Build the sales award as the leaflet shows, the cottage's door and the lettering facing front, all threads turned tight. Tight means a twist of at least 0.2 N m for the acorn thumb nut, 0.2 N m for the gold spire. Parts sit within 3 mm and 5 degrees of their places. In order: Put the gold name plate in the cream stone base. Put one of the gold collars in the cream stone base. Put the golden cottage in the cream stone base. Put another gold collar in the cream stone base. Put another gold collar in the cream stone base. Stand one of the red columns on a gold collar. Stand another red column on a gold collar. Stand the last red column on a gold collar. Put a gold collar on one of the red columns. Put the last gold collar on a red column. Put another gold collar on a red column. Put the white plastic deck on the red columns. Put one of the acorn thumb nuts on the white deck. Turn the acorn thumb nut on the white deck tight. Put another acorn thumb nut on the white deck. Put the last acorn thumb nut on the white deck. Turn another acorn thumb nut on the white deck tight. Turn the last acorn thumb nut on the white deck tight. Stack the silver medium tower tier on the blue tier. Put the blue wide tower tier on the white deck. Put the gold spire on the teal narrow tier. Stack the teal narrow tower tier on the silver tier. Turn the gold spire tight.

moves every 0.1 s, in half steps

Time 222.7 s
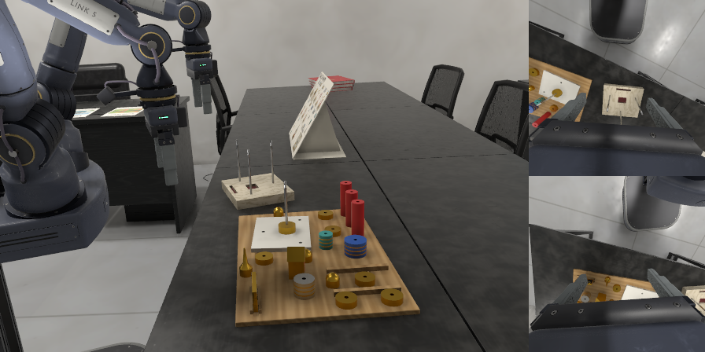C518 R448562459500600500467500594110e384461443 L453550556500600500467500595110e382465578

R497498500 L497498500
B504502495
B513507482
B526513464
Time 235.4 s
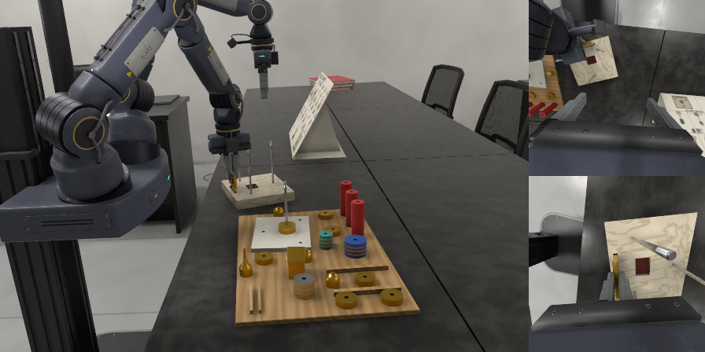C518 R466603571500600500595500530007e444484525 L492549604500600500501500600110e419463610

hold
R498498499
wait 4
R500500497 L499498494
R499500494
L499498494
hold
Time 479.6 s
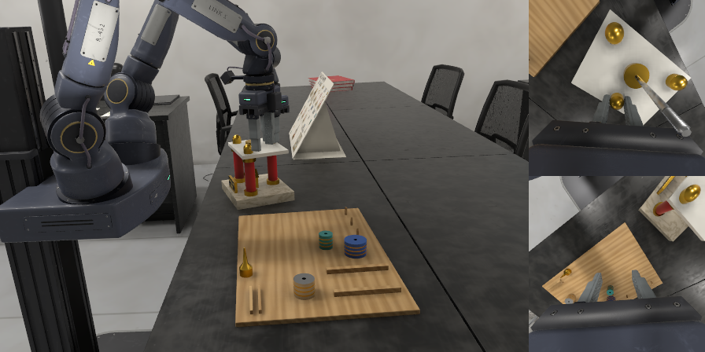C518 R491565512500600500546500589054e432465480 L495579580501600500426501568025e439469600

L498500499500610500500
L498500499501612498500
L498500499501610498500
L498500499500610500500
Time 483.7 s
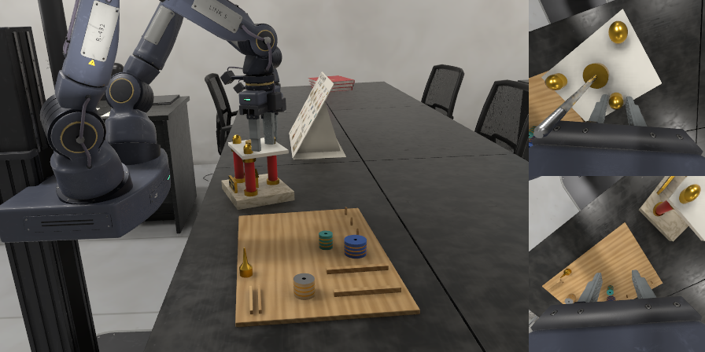C518 R491565512500600500546500589054e432465480 L495579581501600499526500596033e440472609

L497498498500388500500
L496498499500390500500
L497500500500388500500
L498500499500392500500
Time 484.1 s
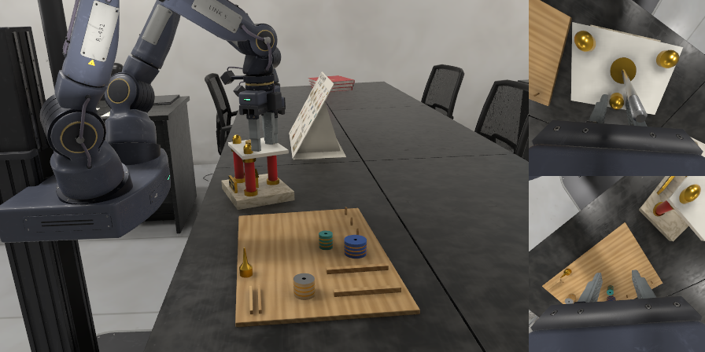C518 R491565512500600500546500589054e432465480 L495579581501600500451500587033e439470603

L498498499498390499500
L498498499498388499500
L497498500500396500488
L498498499500432500500
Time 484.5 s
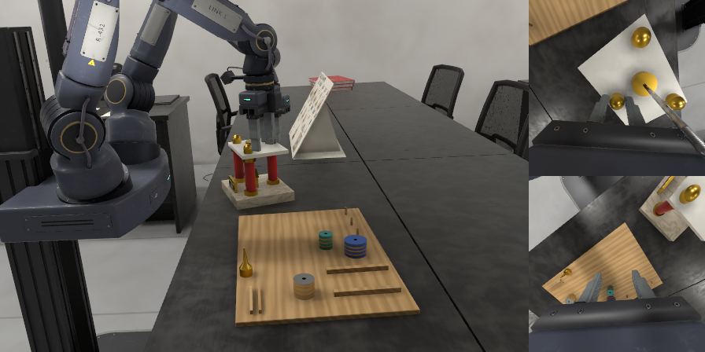C518 R491565512500600500546500589054e432465480 L495579580501600500405501531033e438468596

L498498499500478500500
L497500500500538500500
L499500502500582500500
L499500502500606500500
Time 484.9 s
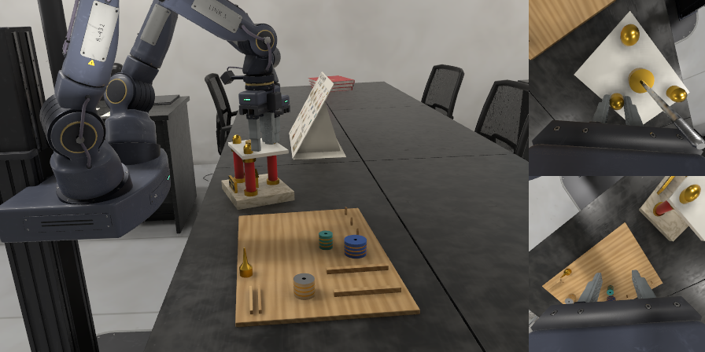C518 R491565512500600500546500589054e432465480 L495579580501600500419501559026e438469598

L499500502500612500500
L500500500501614498494
L500500500501612498500
L500500500501610498500
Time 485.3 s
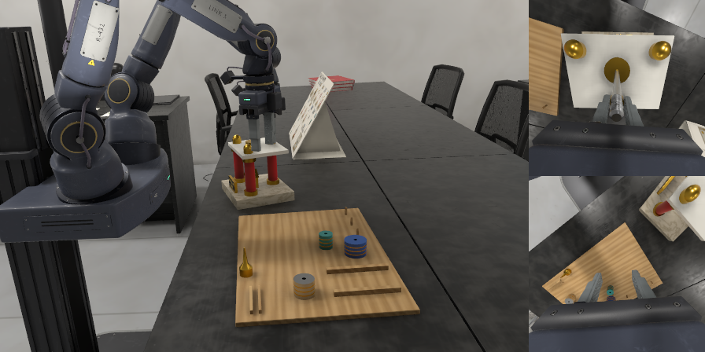C518 R491565512500600500546500589054e432465480 L495579580501600500486500599025e439470604

L500500500501610498500
L500500500501610498500
L500500500501606498510
L500500500501568498508
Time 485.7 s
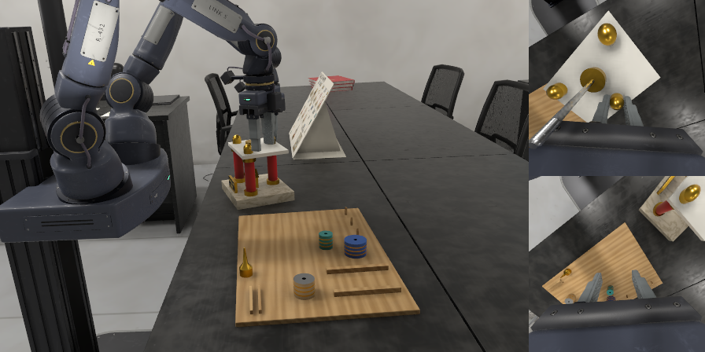C518 R491565512500600500546500589054e432465480 L495579580501600499556500583025e440472609

L500500500500522500500
L500500500500464500500
L498498499500418500500
L497498498500392500500
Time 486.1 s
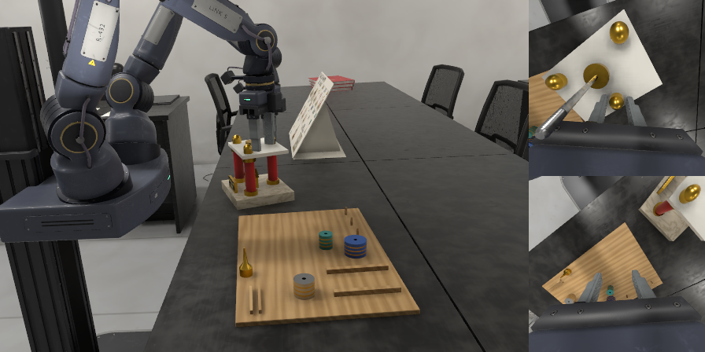C518 R491565512500600500546500589054e432465480 L495579580500600499536500593033e440472608

L498498499500390500500e498494479
L498498499500390500500
L497498500500390500500
L497498500500392500500
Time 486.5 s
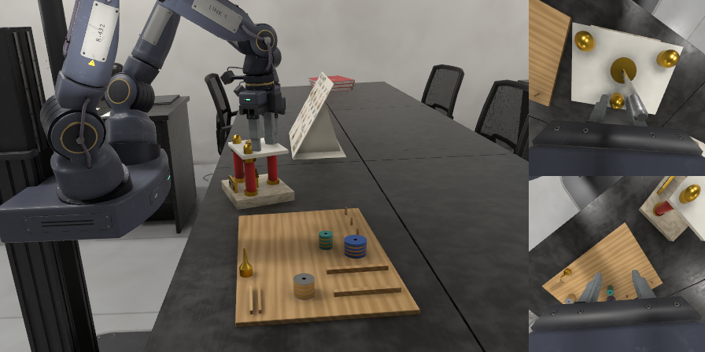C518 R491565512500600500546500589054e432465480 L495579580500600500451500587033e439470603

L498500499498390499500
L498498499498390499500
L497498500500396500487
L498498499500432500500
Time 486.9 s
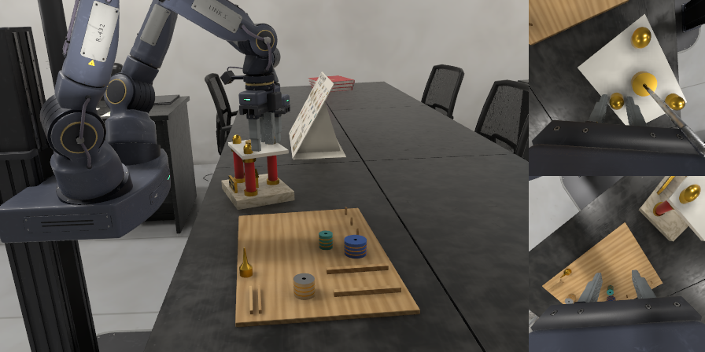C518 R491565512500600500546500589054e432465480 L495579580501600500405501531033e438468597

L498500499500478500500
L497500500500536500500
L499500502500584500500
L499500502500608500500
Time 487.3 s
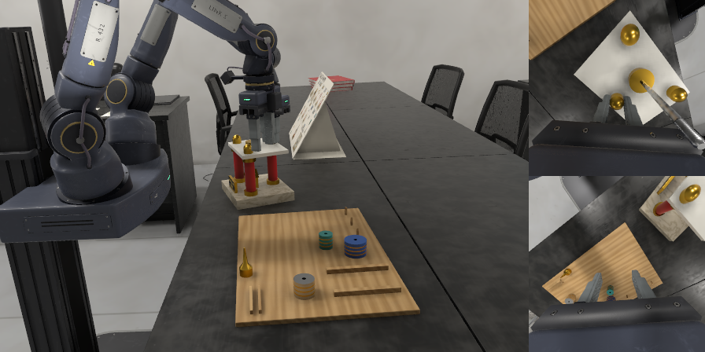C518 R491565512500600500546500589054e432465480 L495579580501600500419501559025e438469598

L499500502501612498495
L500500500501614498500
L500500500501612498500
L500500500500608500500
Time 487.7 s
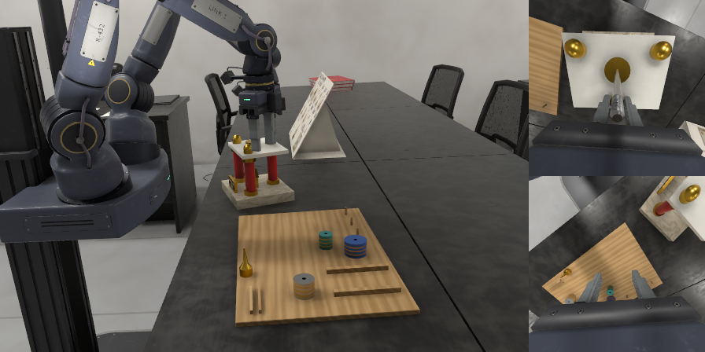C518 R491565512500600500546500589054e432465480 L495579580501600499485501599025e439470604

L500500500501612498500
L500500500501612498500
L500500500501604498510
L500500500503568500508
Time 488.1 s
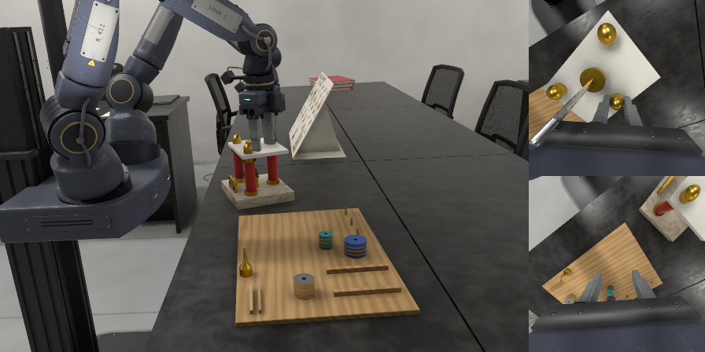C518 R491565512500600500546500589054e432465480 L495579580501600499556500583026e440472609

L500500500501528498500
hold
L496498499500500500500
hold
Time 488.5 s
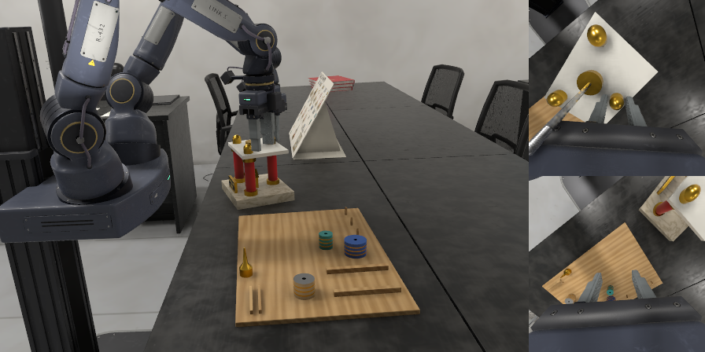C518 R491565512500600500546500589054e432465480 L495580580501600500561500579033e440473610

L498498499
hold
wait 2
L498498499500456500500
L498498499500414500500
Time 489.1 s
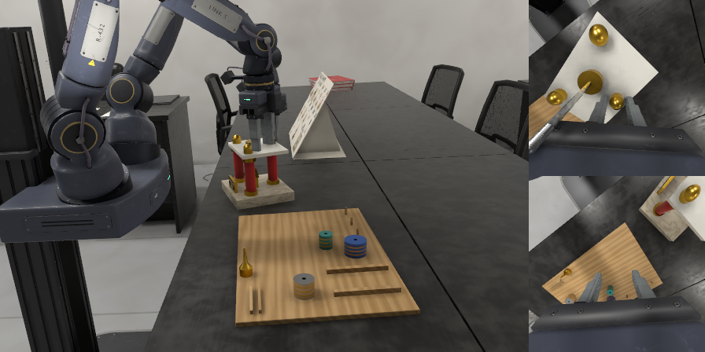C518 R491565512500600500546500589054e432465480 L495579580501600500553500585033e440472609

L498498499500390500500
L497498500500392500500
L497498500498388499500e500494480
L498498499498390499500
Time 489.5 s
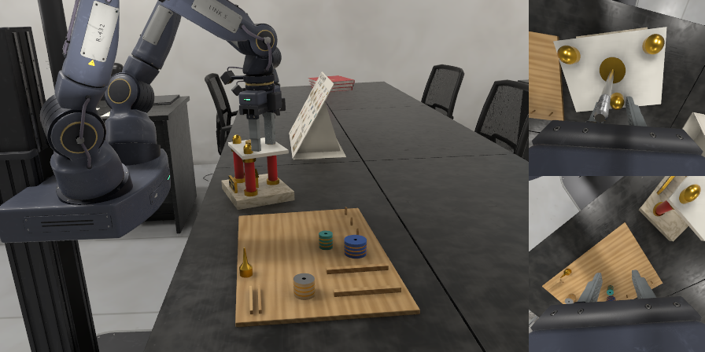C518 R491565512500600500546500589054e432465480 L495579580501600500479500598033e439470604

L498500499498388499500
L498500499499390502500
L497498500499388502500
L499498502500394500488
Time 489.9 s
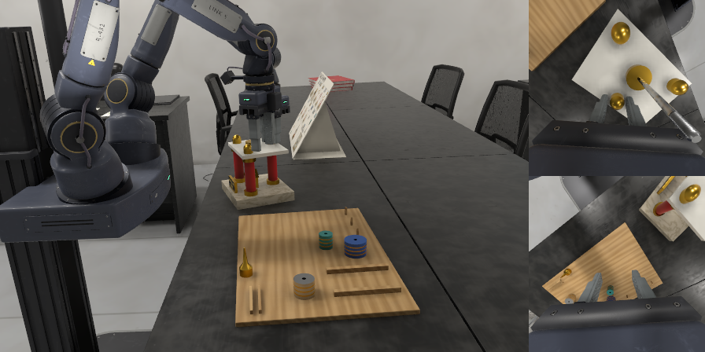C518 R491565512500600500546500589054e432465480 L495579580500600500416501554033e439469598

L497498500500432500500
L498500499500478500500
L498500499500538500500
L498500499501584498500
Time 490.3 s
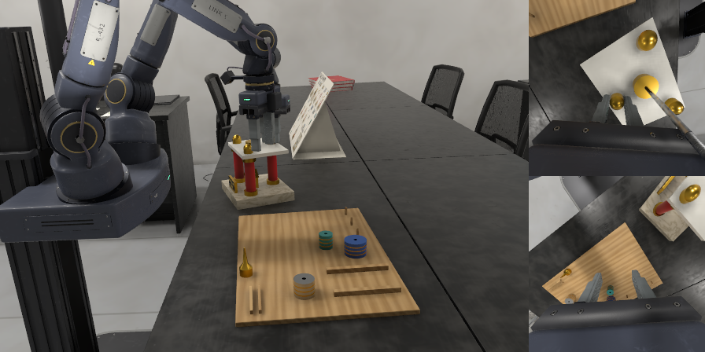C518 R491565512500600500546500589054e432465480 L495579580500600500405500530026e439469597

L500498500501606498500
L500498500500612500500
L500498500500610500494
L500498500500612500500
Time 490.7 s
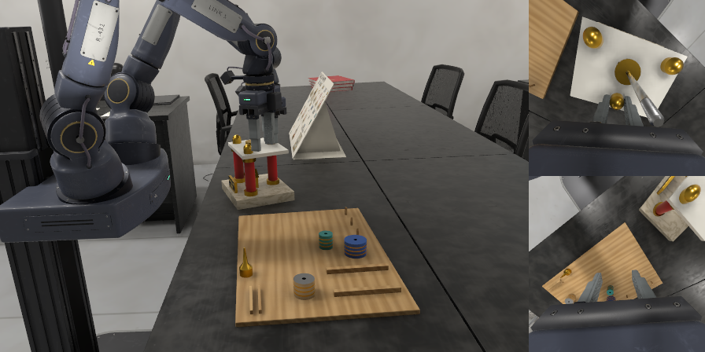C518 R491565512500600500546500589054e432465480 L495580580500600500458500591025e439470602

L500498500501610498500
L500498500501610498500
L500498500501610498500
L500498500500604500510
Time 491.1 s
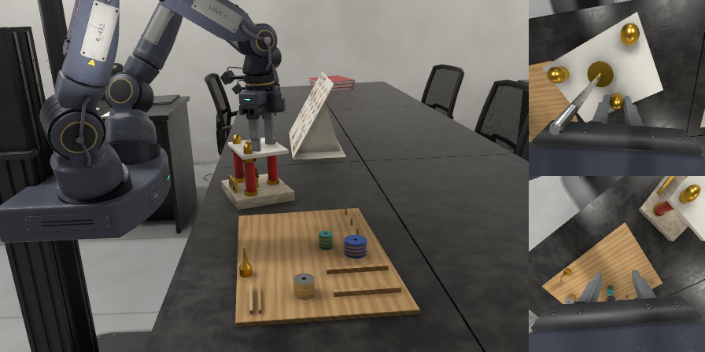C518 R491565512500600500546500589054e432465480 L495580580501600500533500594025e440472608

L500498500500570500508
L500498500501522498500
L498498499501464498500
L498498499500416500500
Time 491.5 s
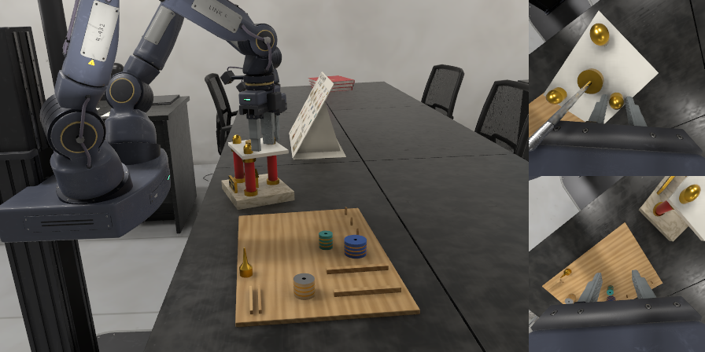C518 R491565512500600500546500589054e432465480 L495579580501600500553500585033e440472609

L498498499498392499500
L498498499498388499500
L497498500500388500500
L497500500499390502500
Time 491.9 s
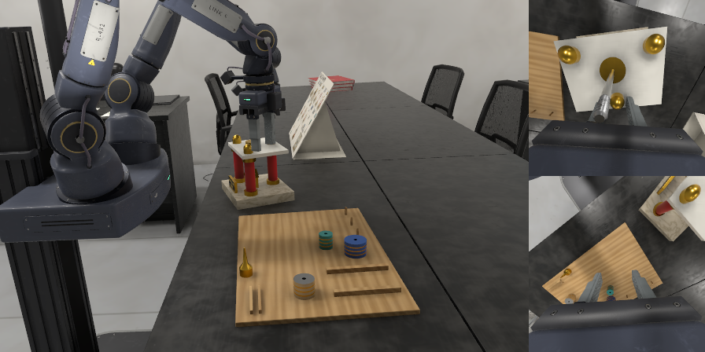C518 R491565512500600500546500589054e432465480 L495579580501600500479500598033e439470604

L498500499498388499500e498496479
L498498499498390499500
L497498500500390500500
L497498500499394502487
